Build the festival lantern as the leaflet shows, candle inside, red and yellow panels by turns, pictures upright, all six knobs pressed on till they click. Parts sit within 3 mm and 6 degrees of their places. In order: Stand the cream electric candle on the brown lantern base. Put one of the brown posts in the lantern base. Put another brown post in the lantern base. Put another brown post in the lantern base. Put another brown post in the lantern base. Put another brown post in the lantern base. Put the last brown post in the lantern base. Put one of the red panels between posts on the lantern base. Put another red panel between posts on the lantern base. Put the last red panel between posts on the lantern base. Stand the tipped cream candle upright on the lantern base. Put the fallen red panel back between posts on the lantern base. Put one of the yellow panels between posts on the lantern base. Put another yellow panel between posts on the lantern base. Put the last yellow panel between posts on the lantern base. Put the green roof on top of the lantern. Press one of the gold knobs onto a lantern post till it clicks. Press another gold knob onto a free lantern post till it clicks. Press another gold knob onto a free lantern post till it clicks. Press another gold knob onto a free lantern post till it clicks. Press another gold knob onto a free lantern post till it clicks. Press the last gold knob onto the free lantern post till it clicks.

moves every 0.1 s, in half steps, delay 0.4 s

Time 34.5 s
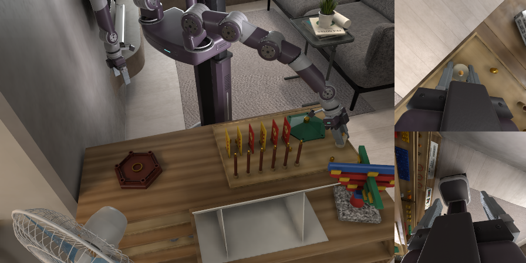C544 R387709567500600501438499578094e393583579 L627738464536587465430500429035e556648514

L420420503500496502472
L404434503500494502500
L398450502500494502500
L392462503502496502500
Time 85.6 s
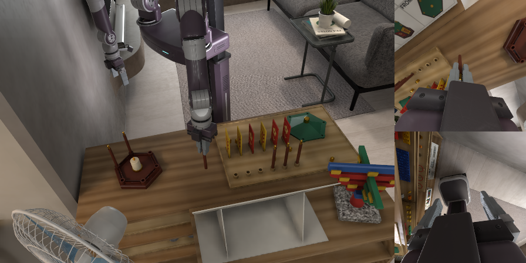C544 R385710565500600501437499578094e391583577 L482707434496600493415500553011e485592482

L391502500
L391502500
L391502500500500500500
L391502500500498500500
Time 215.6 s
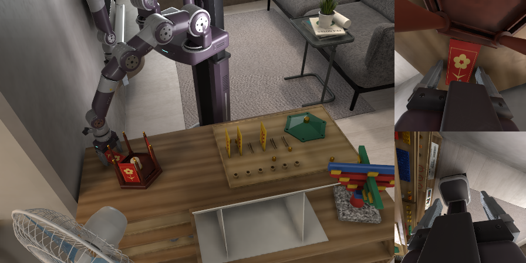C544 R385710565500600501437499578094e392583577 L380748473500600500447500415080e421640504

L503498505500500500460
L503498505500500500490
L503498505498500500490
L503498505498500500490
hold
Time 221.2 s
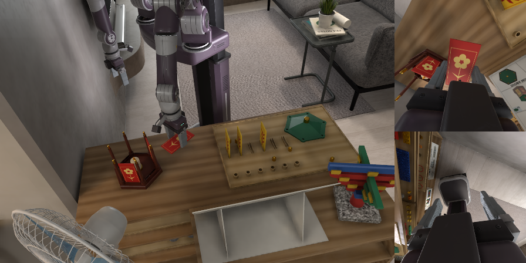C544 R385709565500600501437499578094e392583577 L461707447499600501574501433060e470589489

L505598497
L502588502498498500500
L501566504
L501544506
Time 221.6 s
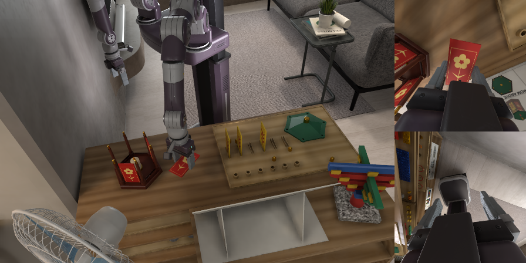C544 R385709565500600501437499578094e392583577 L465725435500600501583501444060e472607478

L501524506
L501514504
hold
hold
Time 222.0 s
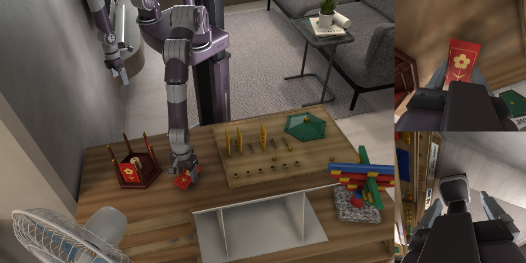C544 R385709565500600501437499578094e392583577 L465742434500600500584500445060e472624474

hold
L501508506
L501514506
L501514506
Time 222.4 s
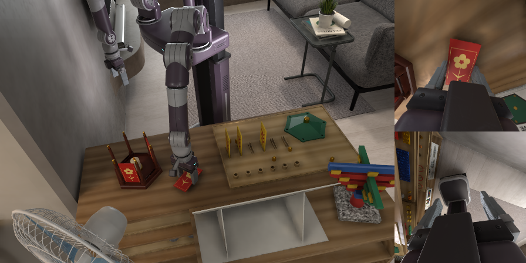C544 R385709565500600501437499578094e392583577 L465745434500600500584500445060e472627474

L501510504
L499506504
hold
hold
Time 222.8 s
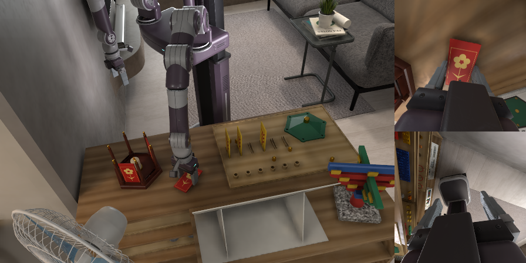C544 R385709565500600501437499578094e392583577 L465747434500600500584500445060e472629474

hold
L501500504
L501498504500500500520
hold
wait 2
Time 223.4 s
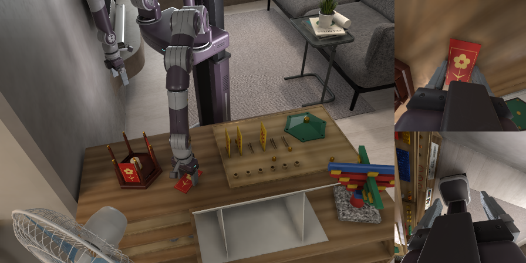C544 R385710565500600501437499578094e392583577 L465748434500600500584500445060e472630473

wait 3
L501486506496500512500
L502474511494500523500
L504474511492500525500
L504482511492498525500
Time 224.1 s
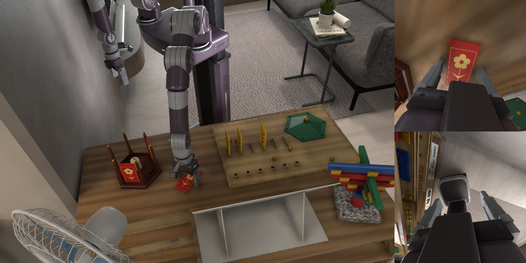C544 R385709565500600501437499578094e392583577 L465748434500600500584500445080e472630473

Re504506488 L502486511490496525500e534508504
L502488511486496524500e533516511
L504492513482496521500e529518519
Re502506490 L504492513480496521500e526524527
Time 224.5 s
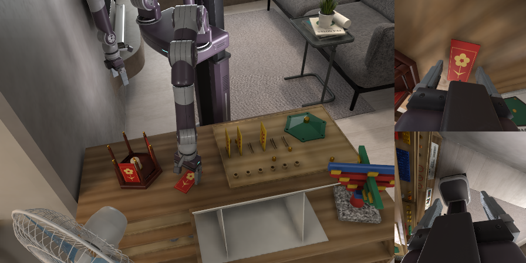C544 R385709565500600501437499578094e392583577 L466744435486599496583510445080e479624475

L502492512479496519500
L502496512477496515500
L502500512476496512500
L504502513474496510500
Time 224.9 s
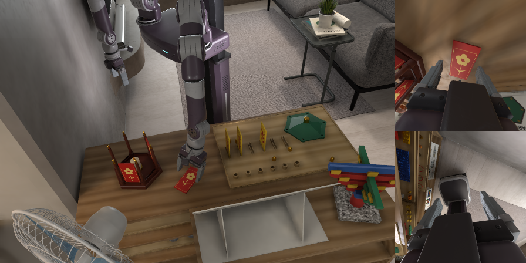C544 R385709565500600501437499578094e392583578 L467742436470594484583517446080e486625482

L504502513472496510500
L502502512472496508500e505540529
L502504512473496506500e503536517
Re504506490 L502506512473498504500e504540515
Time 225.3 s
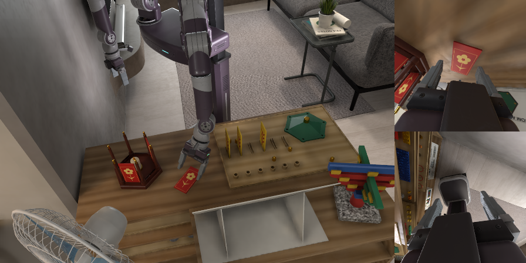C544 R385709565500600501437499578094e392583578 L467741437462587469582517446080e488628490

Re500506488 L502506511473498504500e505540509
Re498506486 L502504511475498504500e504536499
Re498506486 L502508514477500504500e505538495
L501510518481500503500e503534492
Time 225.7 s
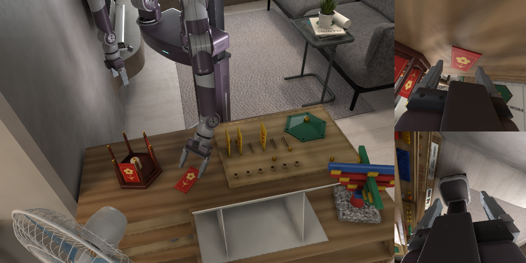C544 R385710565500600501437499578094e392583578 L468741439458577451583511445080e490634500

L502506514490498500500
hold
hold
hold
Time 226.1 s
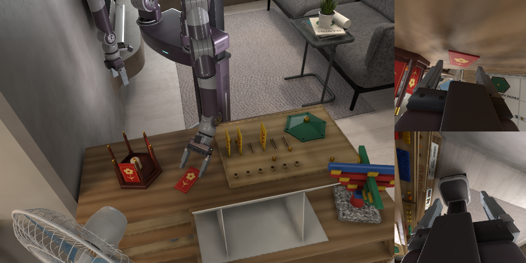C544 R385710565500600501437499578094e392583578 L469743439457564436583501445080e492641503

hold
L498502510
L496502512
L496502513500502502500
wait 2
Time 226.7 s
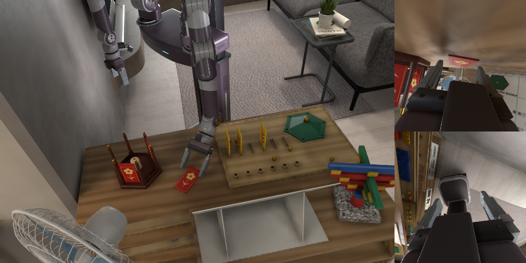C544 R385710565500600501437499578094e392583578 L469743440458562434584499446080e492641503

L499502508
L499508506502500500500
L500512502
L501508494500502498500e501518472
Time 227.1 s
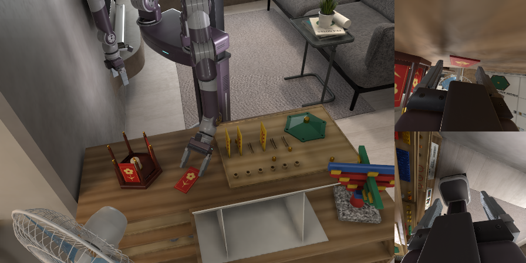C544 R385709565500600501437499578094e392583578 L469743440457561434584500445080e492641503

L501506494e501516470
L499506494500500500500
hold
hold
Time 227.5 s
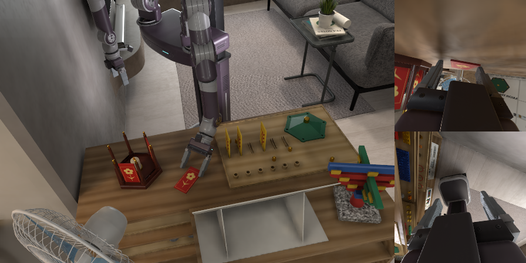C544 R385709566500600501437499578094e392583578 L469745441457562434583500445079e492643503

hold
L499504494
L499502494
hold
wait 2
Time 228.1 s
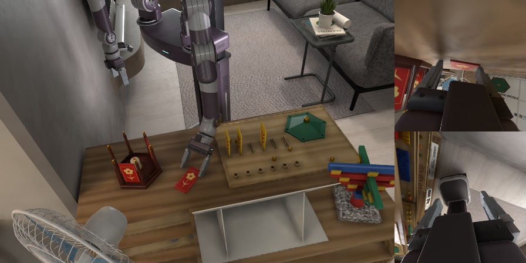C544 R385710566500600501437499578094e392583577 L469745441457562434583500445079e492643501

L499502494500500502460
L499502494500500502460
L499502494500500500460
hold
hold
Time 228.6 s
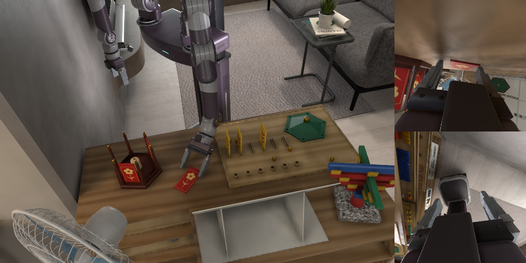C544 R385709566500600501437499578094e392583577 L469745441457562434584500445079e492642501

L499502496500500502460
L498502500500502502490
L498502500500502500490
L498502500500500500490
hold
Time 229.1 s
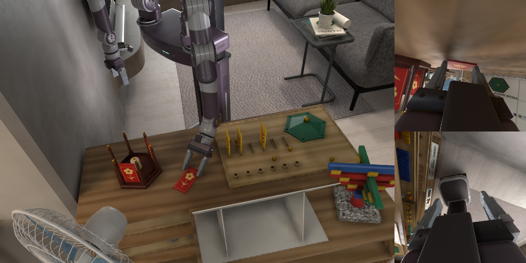C544 R385709565500600501437499578094e392583577 L469745440457562434584500445060e492642501

hold
hold
hold
hold
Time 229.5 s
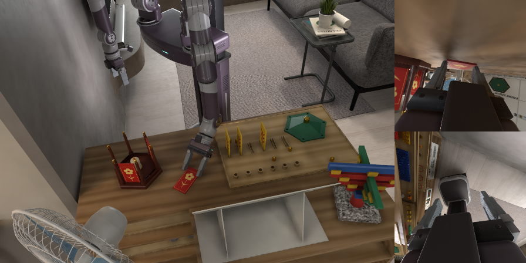C544 R385709565500600501437499578094e392583577 L469745440457562434583500445060e492642501

Re502506486 L498484500e500492476
Re504506487 L498468500e501474470
Re506506489 L500458500e500466474
Re508506491 L502460502e502472478
L502472502
hold
L500498500
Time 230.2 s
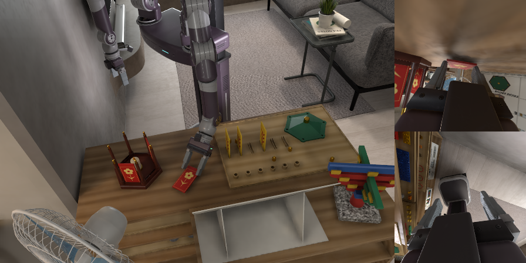C544 R385710565500600501437499578094e392583577 L469741440457562435584500445060e492636498

hold
hold
hold
L500496502
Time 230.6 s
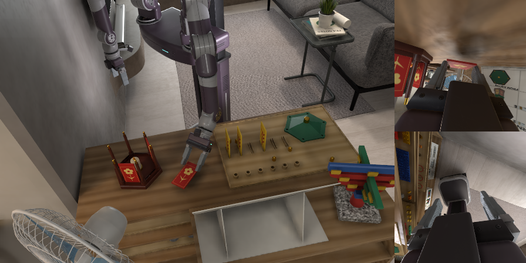C544 R385709565500600501437499578094e392583578 L469737440457562435583500445060e492633497

L500494500
hold
L502498502
hold
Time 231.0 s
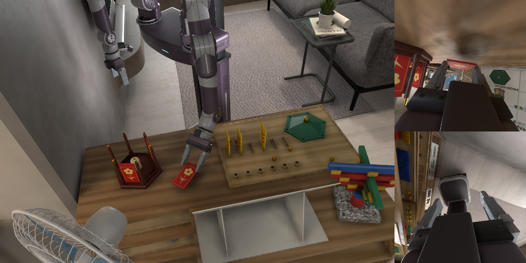C544 R385709565500600501437499578094e392583578 L469737440457562434583500445060e493633497

hold
L504482503502502500500
L512466498504502499500
L538460492513506492500
L565460484523512485500
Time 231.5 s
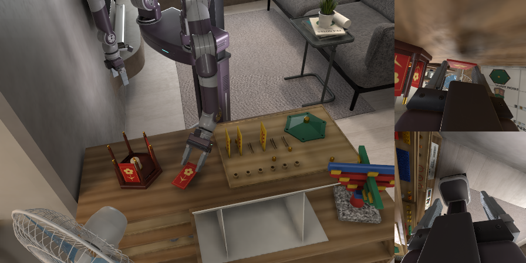C544 R385709565500600501437499578094e392583578 L469736439457562434583500445060e493633497

L582458483526514480500
L585458488526514478500
L582458493526516478500
L580458497526516478500
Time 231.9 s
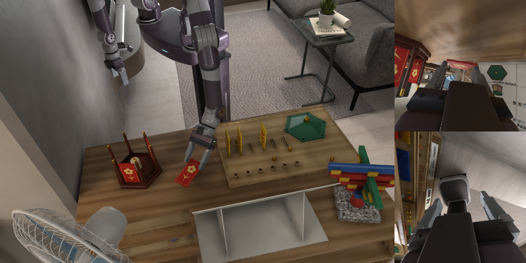C544 R385710565500600501437499578094e392583578 L475730438457568441581501442060e495625497

L579458501526516476500
L578458507524518476500
L577458511522518475500
L575460514522518475500
